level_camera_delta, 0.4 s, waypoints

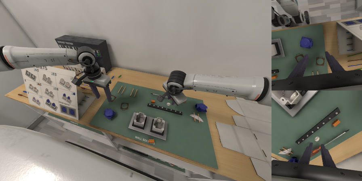R 230 470 346, 27 92 30, -43 -16 89, 32. L -191 428 336, 0 100 0, -95 0 30, 68. Base. Camera 544, 0 74 68, 100 0 0

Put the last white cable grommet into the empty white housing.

R498509504481569537500 L500500500 B500500500
